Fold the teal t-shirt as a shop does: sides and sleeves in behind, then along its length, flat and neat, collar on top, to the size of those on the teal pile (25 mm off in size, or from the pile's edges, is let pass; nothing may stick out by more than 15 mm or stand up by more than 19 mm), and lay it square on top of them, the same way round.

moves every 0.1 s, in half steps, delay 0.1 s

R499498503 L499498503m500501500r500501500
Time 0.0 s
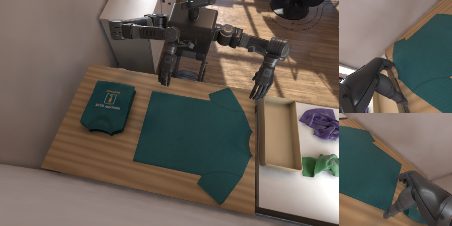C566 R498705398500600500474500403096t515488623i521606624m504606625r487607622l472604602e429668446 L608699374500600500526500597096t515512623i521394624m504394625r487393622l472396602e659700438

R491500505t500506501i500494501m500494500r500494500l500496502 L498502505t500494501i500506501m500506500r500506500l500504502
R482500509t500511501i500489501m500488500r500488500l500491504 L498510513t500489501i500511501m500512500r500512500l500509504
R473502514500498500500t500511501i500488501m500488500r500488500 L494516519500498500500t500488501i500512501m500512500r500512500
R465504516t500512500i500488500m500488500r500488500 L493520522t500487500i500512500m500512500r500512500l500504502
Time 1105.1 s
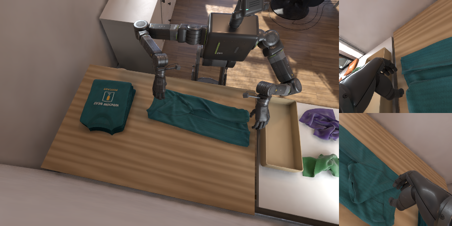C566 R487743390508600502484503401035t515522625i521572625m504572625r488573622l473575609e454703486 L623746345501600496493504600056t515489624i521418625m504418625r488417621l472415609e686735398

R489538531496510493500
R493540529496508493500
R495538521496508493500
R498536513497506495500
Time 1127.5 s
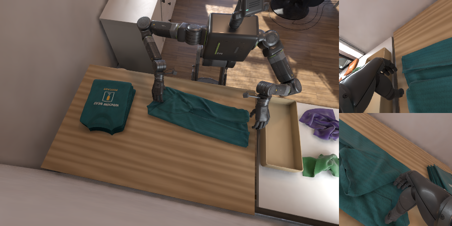C566 R485764396515599495475498403080t509482620i521578626m504575625r488579622l469593608e457706496 L623746345501600496493504600056t515489624i521418625m504418625r488417621l472415609e686735398

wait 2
R502492504503500501500l501498500
R502480504504500503500
R501468502502500504500l501496501
R504460498503498505500l501494501
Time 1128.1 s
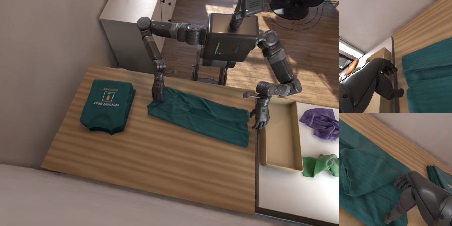C566 R485763397514599496475500403080t509482620i521578626m504575626r488579622l470591608e457706496 L623746345501600496493504600056t515489624i521418625m504418625r488417621l472415609e686735398

R504456495501496506500l501494501e498504492
R504454491501494506500l501495501
R504452482501492506500l501495500
R507450474502490508500l501496500
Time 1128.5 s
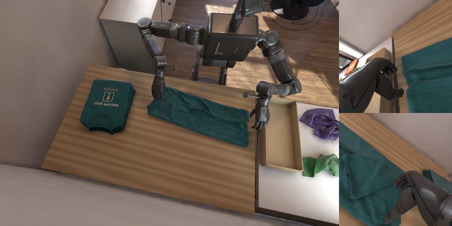C566 R485753396510600497478500402080t509482620i521578626m504575626r488579622l471584609e456705493 L623746345501600496494504600056t515489624i521418625m504418625r488417621l472415609e686735398

R508450468502490508500l501497500
R512452467502490508500
R515454469503490505500
R518456470505490504500
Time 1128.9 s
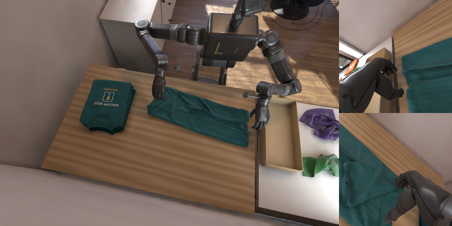C566 R487744390504600499485500401080t509482620i521578626m504575626r488579622l472580609e453702485 L623746345501600496493504600056t515489624i521418625m504418625r488417621l472415609e686735398

R523460470504490503500
R526462468504490503500
R527466470504490503500
R531468472505490502500
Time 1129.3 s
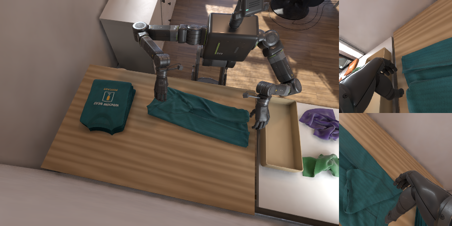C566 R491735383502600502492503400080t509482620i521578626m504575626r488579622l472580610e452697474 L623746345501600496493504600056t515489624i521418625m504418625r488417621l472415609e686735398

R530472475505492502500
R528476476503494501500
R525480480501494502500
R521484484501494502500
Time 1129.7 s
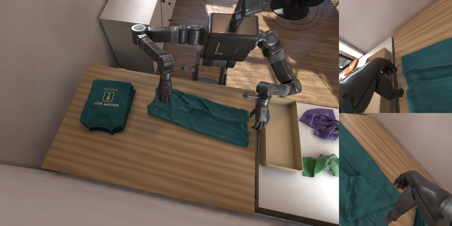C566 R497729377501600506498506400080t509482620i521578626m504575626r488579622l472580610e452692463 L623746345501600496493504600056t515489624i521418625m504418625r488417621l472415609e686735398

R513490491
hold
R504498503500500500500
R502498504
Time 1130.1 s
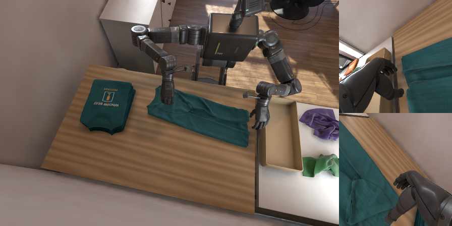C566 R499728375500600507501507400080t509482620i521578626m504575626r488579622l472580610e452691458 L623746345501600496493504600056t515489624i521418625m504418625r488417621l472415609e686735398

hold
hold
hold
R502498504
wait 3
B497500495
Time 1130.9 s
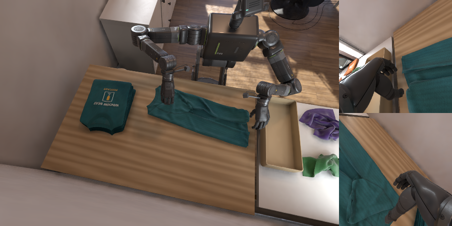C566 R499728375500600507501507400080t509482620i521578626m504575626r488579622l472580610e452691459 L623746345501600496493504600056t515489624i521418625m504418625r488417621l472415609e686735398

B488501481
B478502464
B471502454
B473502457
